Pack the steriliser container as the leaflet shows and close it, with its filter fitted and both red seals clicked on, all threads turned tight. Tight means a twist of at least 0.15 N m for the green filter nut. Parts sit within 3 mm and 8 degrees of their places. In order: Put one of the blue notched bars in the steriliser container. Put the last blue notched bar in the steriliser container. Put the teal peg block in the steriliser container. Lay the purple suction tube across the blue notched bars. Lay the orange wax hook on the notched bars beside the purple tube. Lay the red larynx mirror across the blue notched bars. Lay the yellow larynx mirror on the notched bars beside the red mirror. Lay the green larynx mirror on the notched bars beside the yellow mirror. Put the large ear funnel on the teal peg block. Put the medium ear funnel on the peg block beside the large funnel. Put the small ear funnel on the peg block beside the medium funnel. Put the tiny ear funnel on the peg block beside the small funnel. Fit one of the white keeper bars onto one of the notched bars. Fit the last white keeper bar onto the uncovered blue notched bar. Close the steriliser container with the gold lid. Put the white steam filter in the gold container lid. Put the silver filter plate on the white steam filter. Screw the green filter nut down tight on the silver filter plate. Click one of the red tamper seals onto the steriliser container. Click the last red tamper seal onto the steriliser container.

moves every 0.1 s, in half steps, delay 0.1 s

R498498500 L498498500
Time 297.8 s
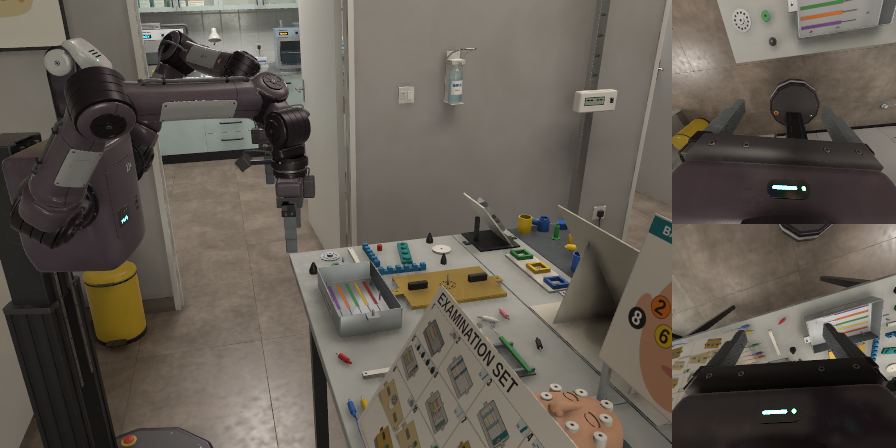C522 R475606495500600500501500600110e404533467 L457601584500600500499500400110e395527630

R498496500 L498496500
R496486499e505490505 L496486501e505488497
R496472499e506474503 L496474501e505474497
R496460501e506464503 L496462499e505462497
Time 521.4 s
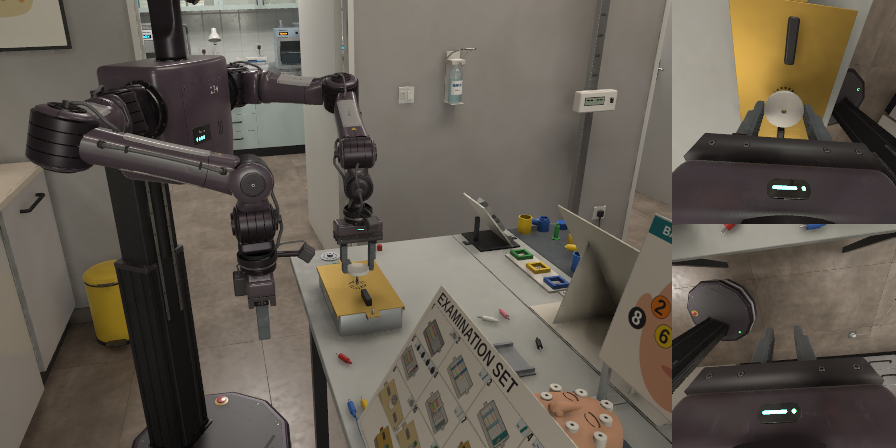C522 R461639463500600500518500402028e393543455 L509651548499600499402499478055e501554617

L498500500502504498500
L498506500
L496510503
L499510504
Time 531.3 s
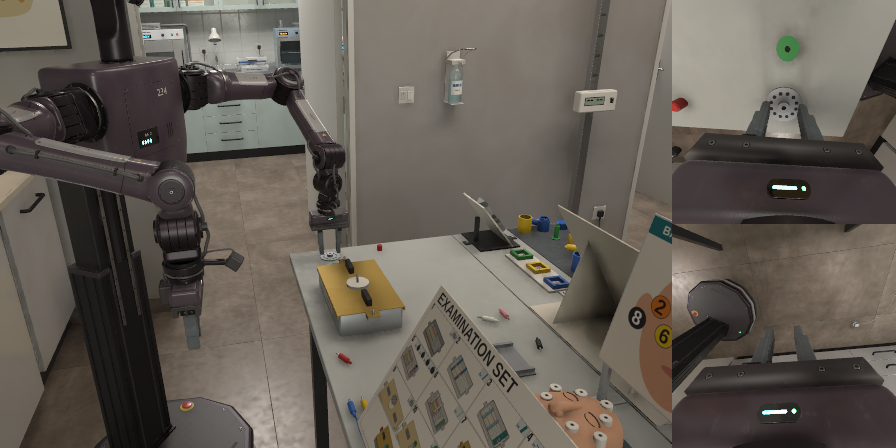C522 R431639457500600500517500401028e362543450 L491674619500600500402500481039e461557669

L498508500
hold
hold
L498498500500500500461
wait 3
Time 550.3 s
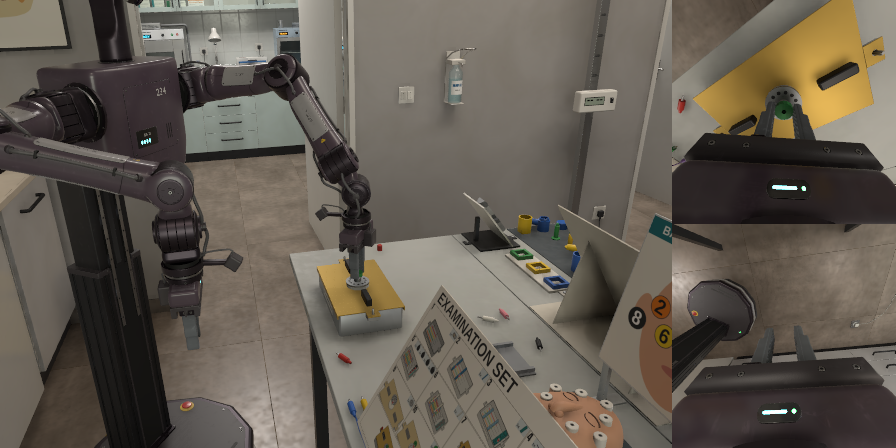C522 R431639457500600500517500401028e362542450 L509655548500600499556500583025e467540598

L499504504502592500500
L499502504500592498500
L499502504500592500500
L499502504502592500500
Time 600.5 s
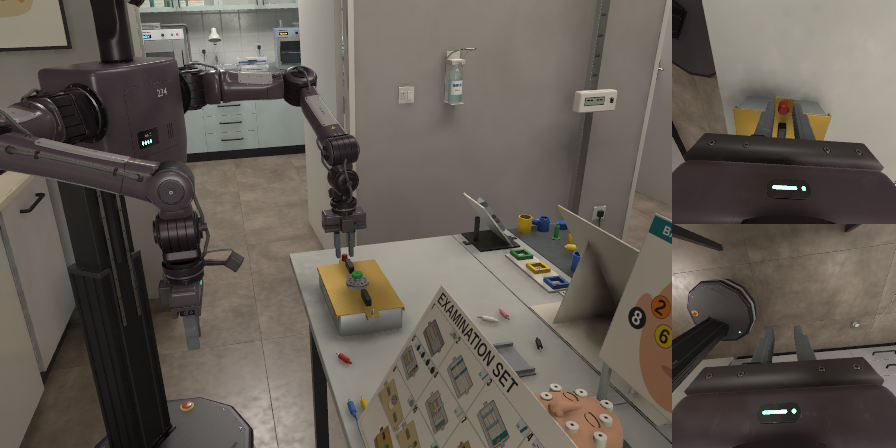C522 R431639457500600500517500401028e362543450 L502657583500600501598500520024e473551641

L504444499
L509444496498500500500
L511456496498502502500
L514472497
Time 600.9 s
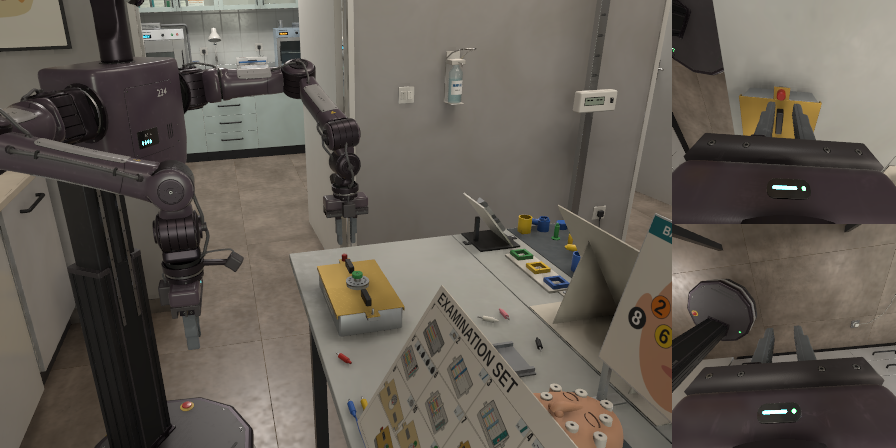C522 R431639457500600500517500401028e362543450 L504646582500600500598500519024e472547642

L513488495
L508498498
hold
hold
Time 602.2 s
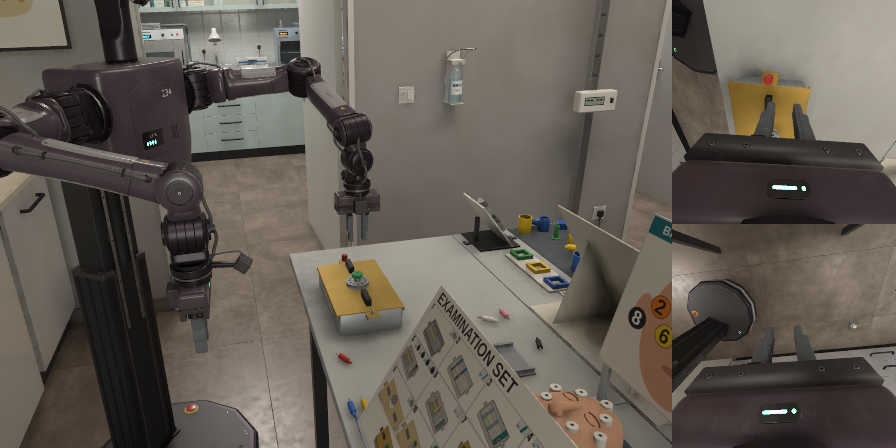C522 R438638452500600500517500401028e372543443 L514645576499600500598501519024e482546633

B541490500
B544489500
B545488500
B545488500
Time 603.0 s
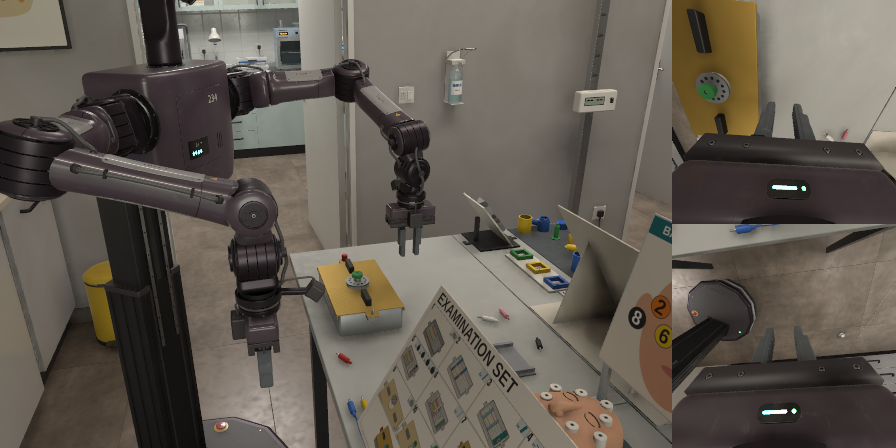C522 R469639428499600500517500401028e402543419 L545645552499600501598501519024e513546610

B528493501
B522495500
B515496500
B507498500
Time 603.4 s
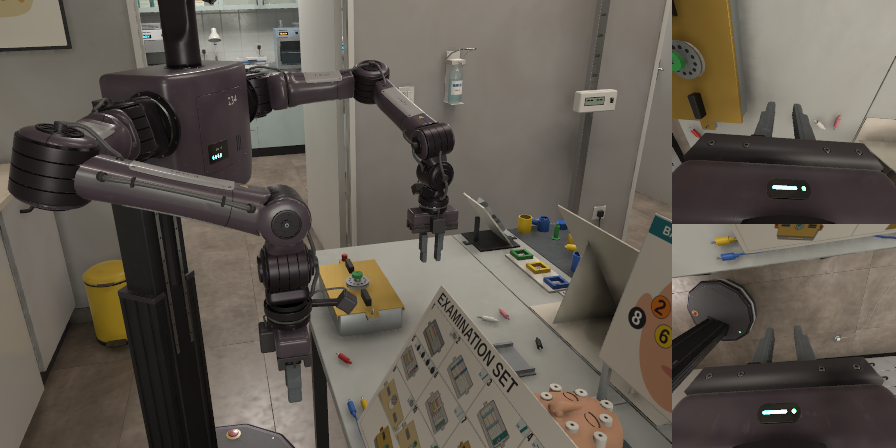C522 R479639421499600500517500401028e410543413 L554645545499600501598501519024e521546604

hold
hold
hold
hold
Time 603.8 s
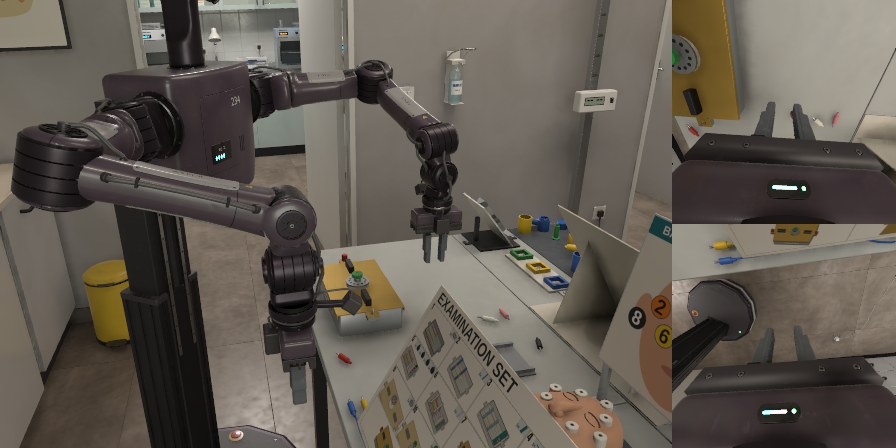C522 R479638420500600500517500401028e410543412 L554644545499600500598500519024e521546604

hold
hold
hold
hold
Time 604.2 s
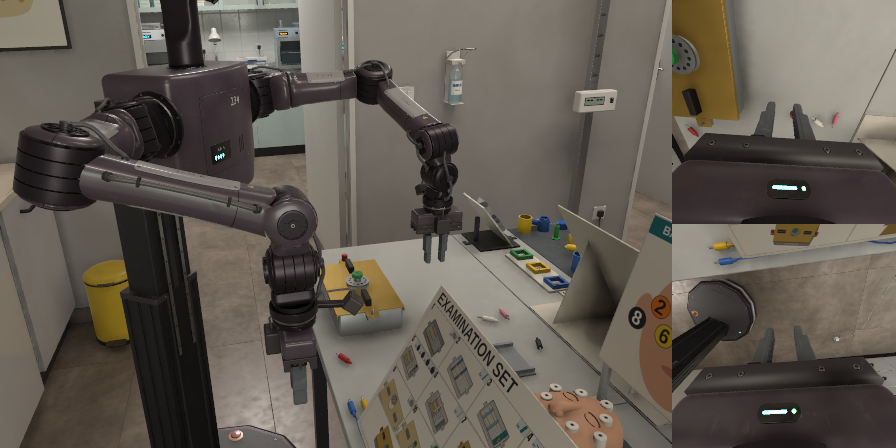C522 R480639420499600500517500401028e411543412 L555645544499600501598501519024e521546604

hold
L500500500500500500514
L511506483
L523512464
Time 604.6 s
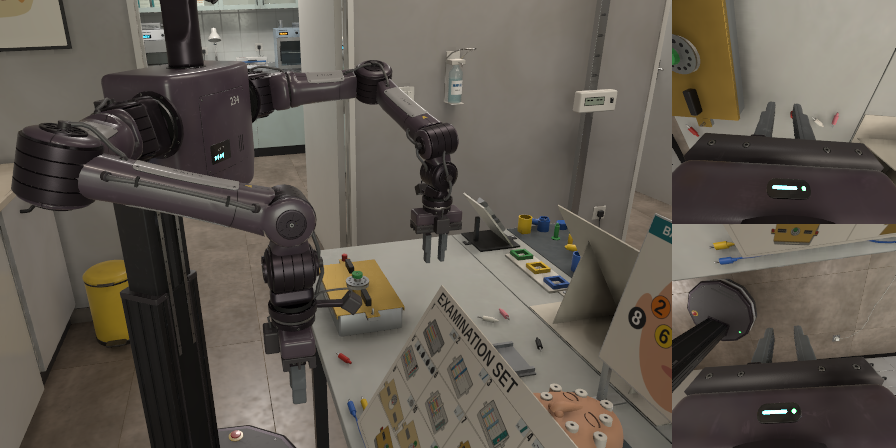C522 R479638420500600500517500401028e411543412 L555645544499600501598501519024e522546601

L533518446500500498500
L540524438
L535534445
L526544460498498498500
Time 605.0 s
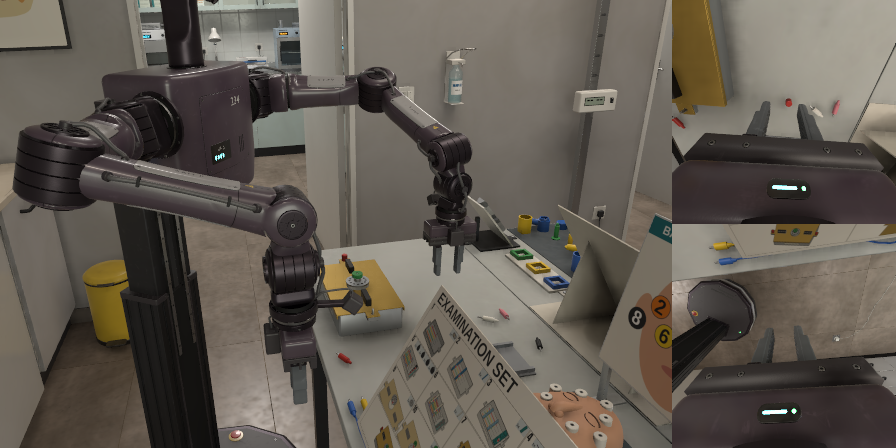C522 R479639420499600500517500401028e411543412 L563650531499600501598500519038e522551584

L514546479
L505542495
L500530502
L497518505
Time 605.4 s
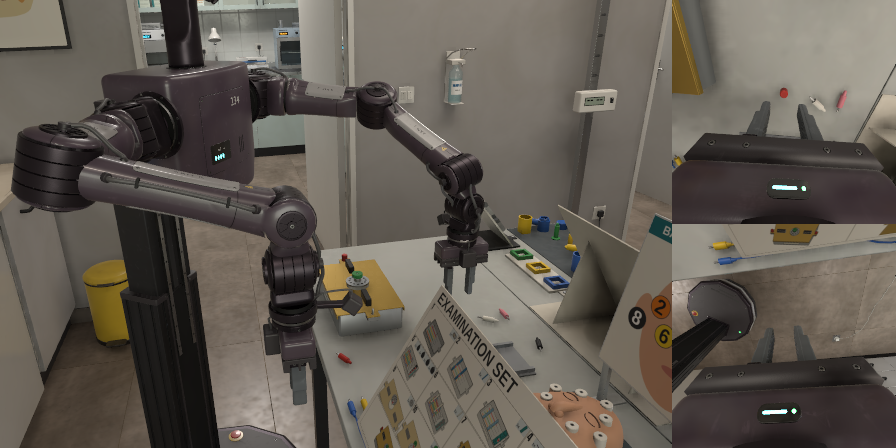C522 R479639420500600500517500401028e411543412 L566660527500600500598500520038e521558577

L498506502
hold
hold
hold
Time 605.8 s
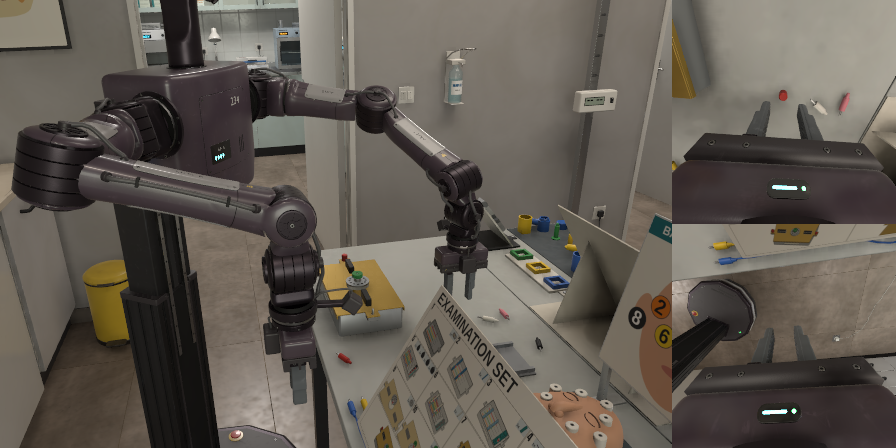C522 R479639420500600500517500401028e411543412 L566661527500600500598500520038e521558577

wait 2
L497498505
hold
L497498505
hold
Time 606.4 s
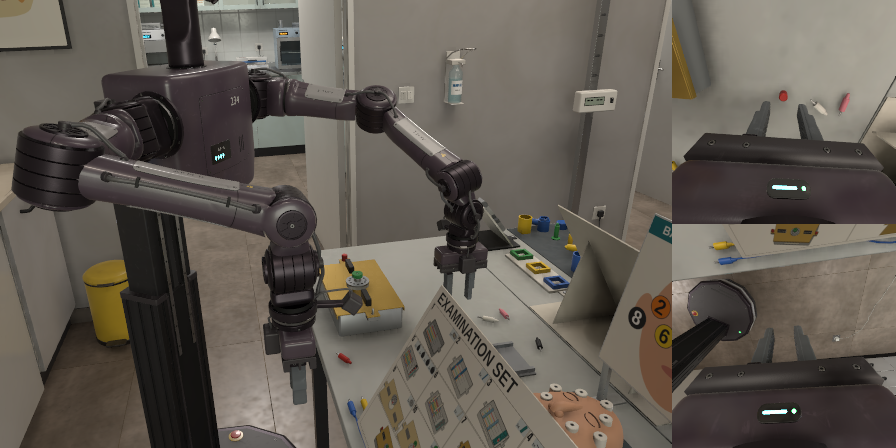C522 R479639420500600500517500401028e411543412 L566661527500600500598500520038e521558578

hold
hold
L497516503
L496534501502502500500
L496546501
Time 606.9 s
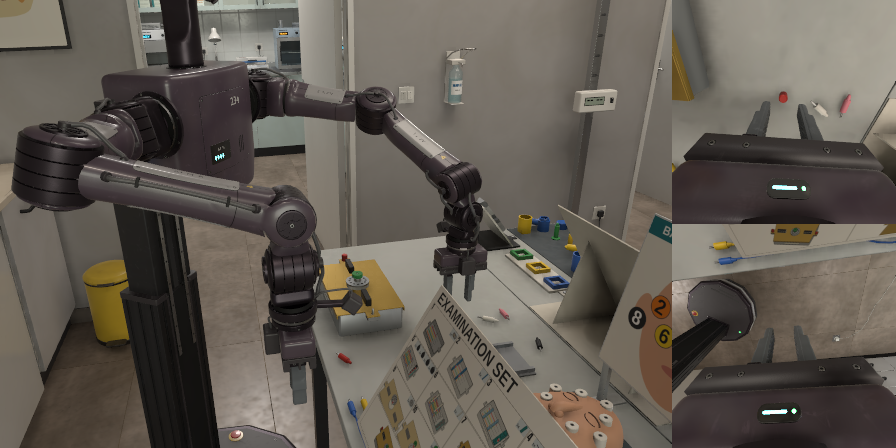C522 R479639420500600500517500401028e411543412 L566665527500600501598500519038e520561575

L498544500500500500500
L497538505
L497526505
L497516505
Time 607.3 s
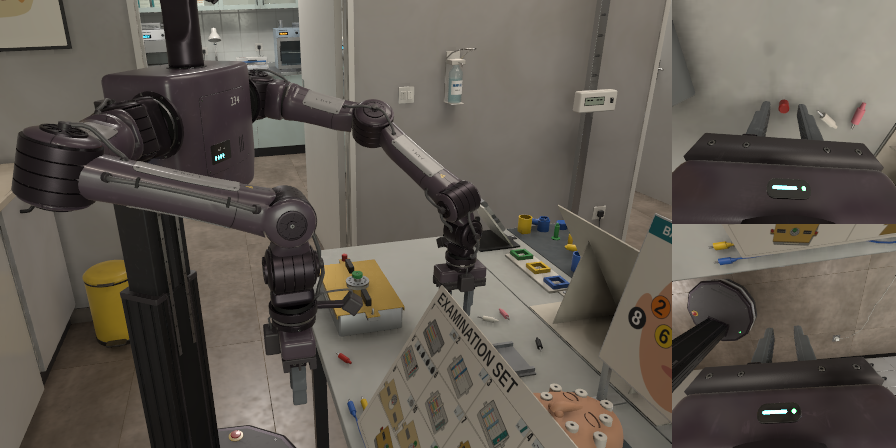C522 R479639420500600500517500401028e411543412 L566674527500600501598500519038e518566571

L497508503
hold
hold
L497498505500500500462
L497498505
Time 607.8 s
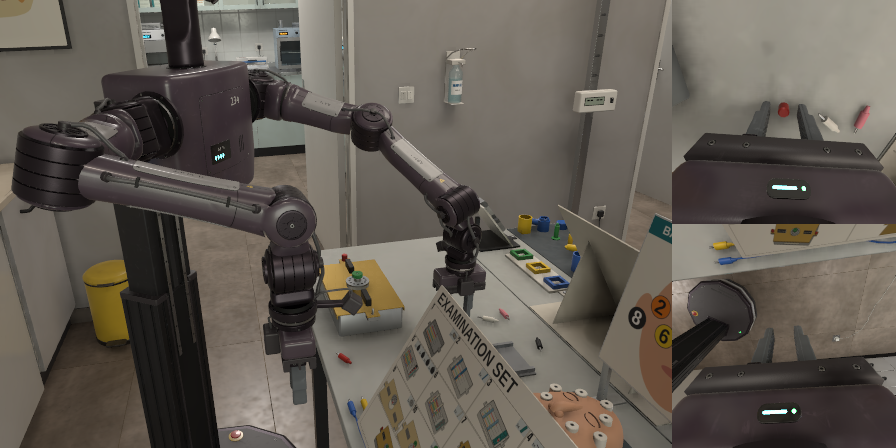C522 R479639420500600500517500401028e411543412 L566675527500600501598500519038e518567571

hold
hold
hold
hold
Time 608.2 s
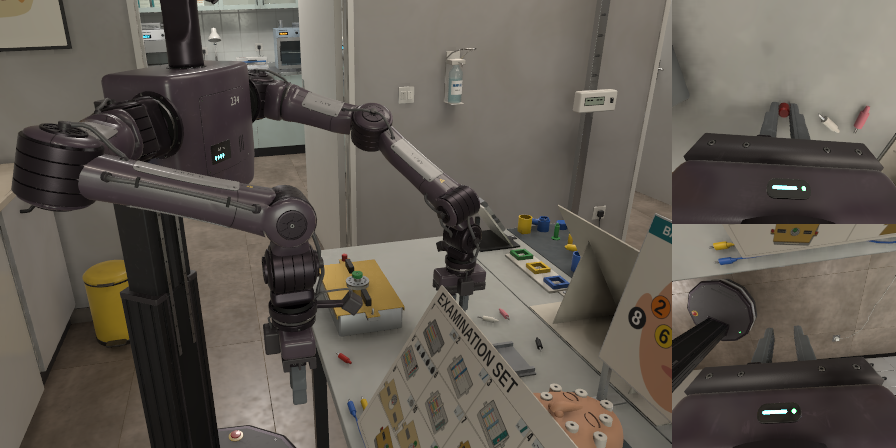C522 R479639420500600500517500401028e411543412 L566675527500600501598500519015e518567571

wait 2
L497468503
L497436503
L497408505
L489398504
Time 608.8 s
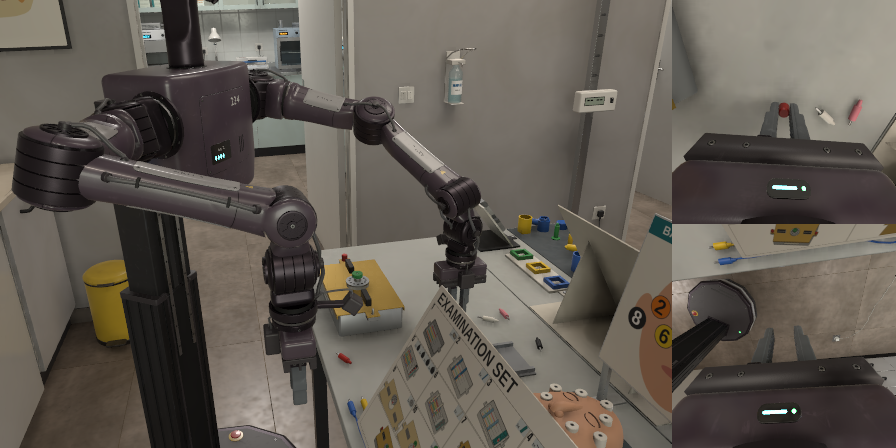C522 R479639420500600500517500401028e411543412 L566666527500600501598500519015e521559576

L471408498
L445432490
L417460483
L397478477
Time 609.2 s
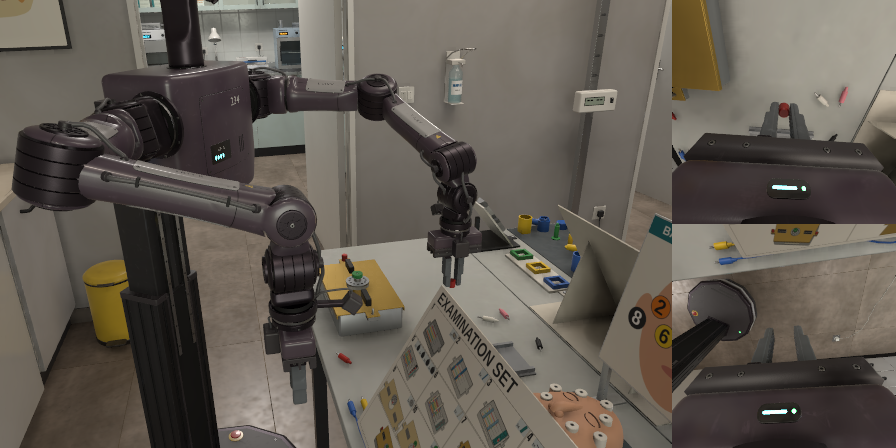C522 R479639420500600500517500401028e411543412 L558648525500600500598500519015e522550585

L388488475
Re506500501 L386488476e499492496
L386488476e498476482
L392488474
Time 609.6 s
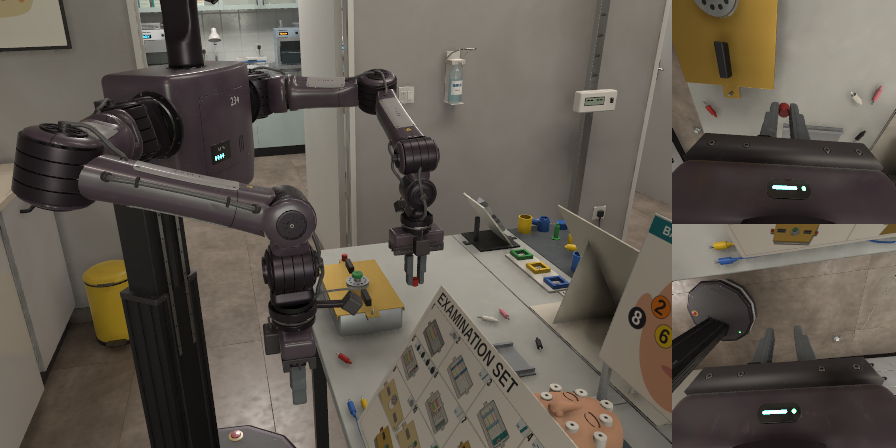C522 R479639420500600500517500401028e411543412 L533645519500600501598499519015e522547585

L409492479
L434498488
L462500494
L484504499
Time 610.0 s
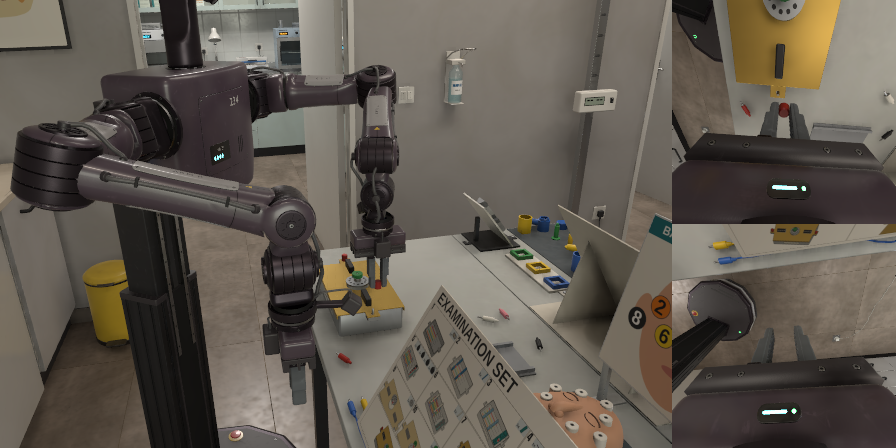C522 R479639420500600500517500401028e411542412 L516644514500600501598500519015e522547582

L494504501
L497500503
hold
hold
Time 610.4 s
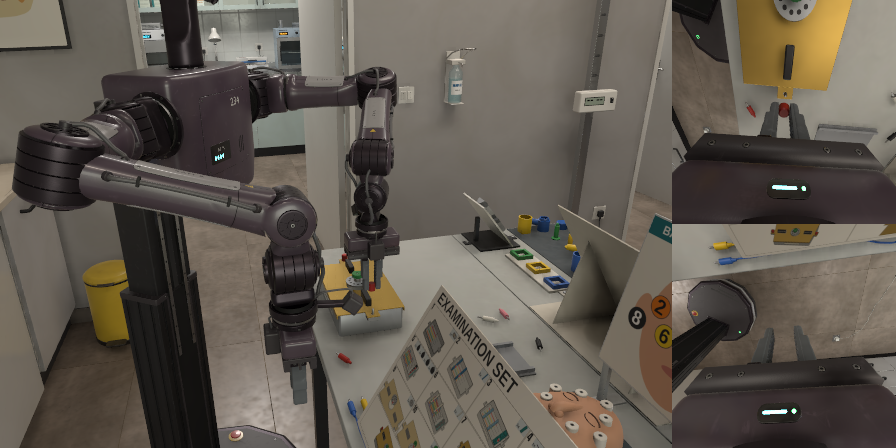C522 R479639420500600500517500401028e411542412 L515645514500600501598500519015e522548582

hold
hold
L500500502
hold
hold
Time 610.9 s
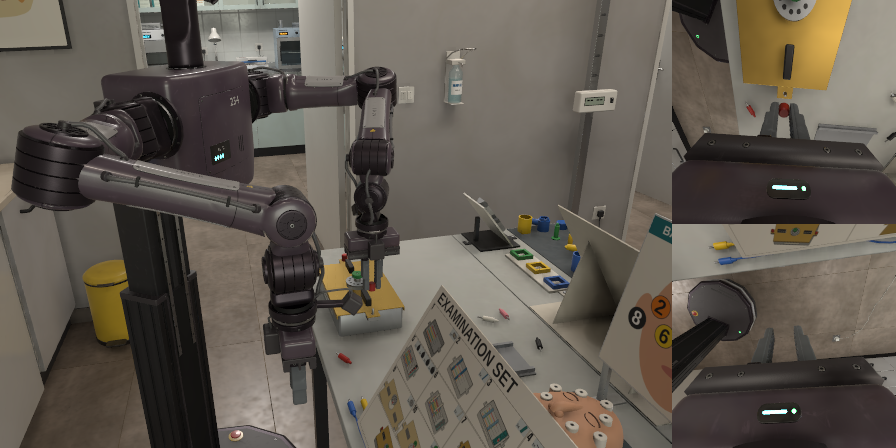C522 R479639420500600500517500401028e411542412 L515645514500600501598500519015e522548581

hold
L503512503
L505526503
L503534503500498502500
L498534502
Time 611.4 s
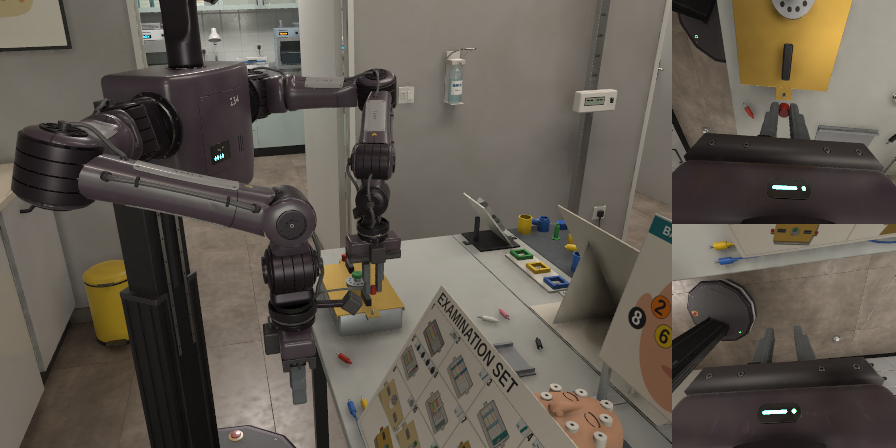C522 R479639420500600500517500401028e411542412 L516649514499600501598500519015e522550581

L498528502
L499522504500500498500
L498514502
L498506502
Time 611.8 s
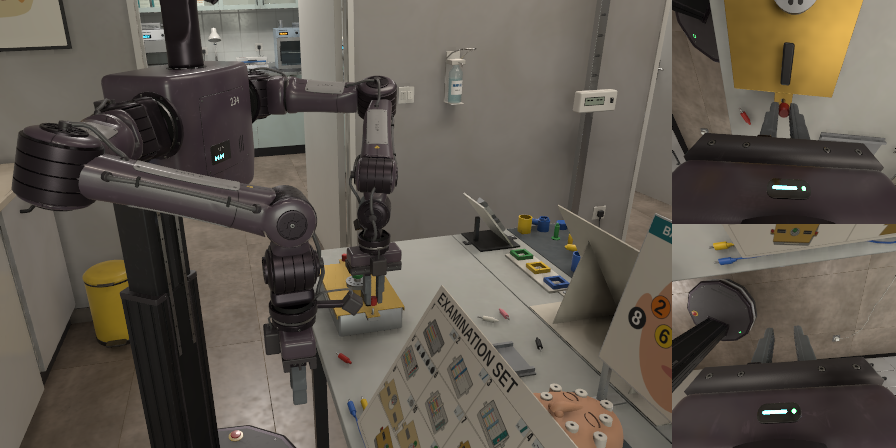C522 R479639420500600500517500401028e411542412 L516655514499600501598500520015e522553580

L498502502
hold
hold
hold
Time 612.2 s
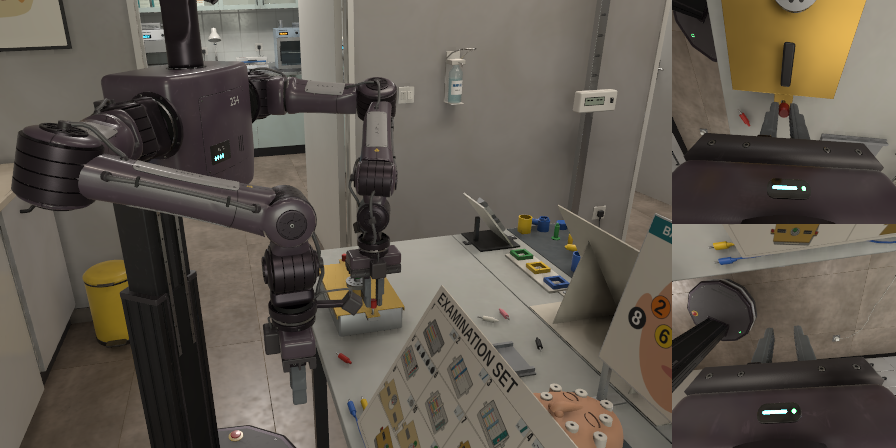C522 R479639420500600500517500401028e411542412 L516656514499600501598500520015e522554579

L498500502500502500500
hold
L497504503
L497508503
L498510502
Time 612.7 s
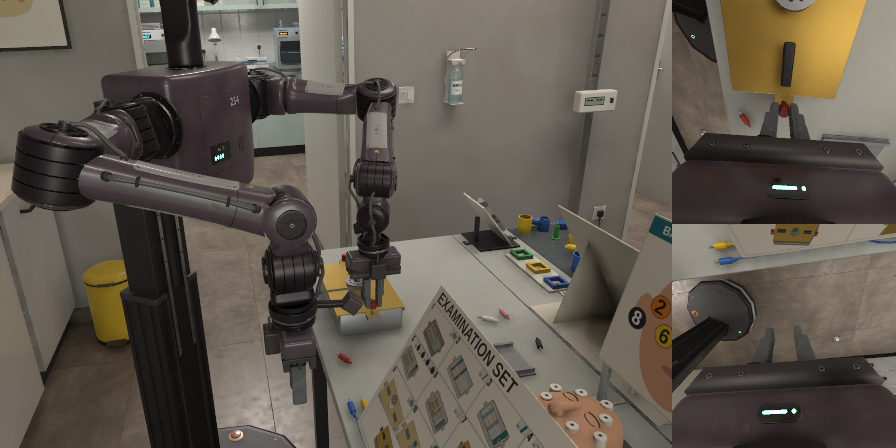C522 R479639420500600500517500401028e411542412 L515657514499600501598500519015e522554579

L500508502
L498510502
L498510502
L498510502
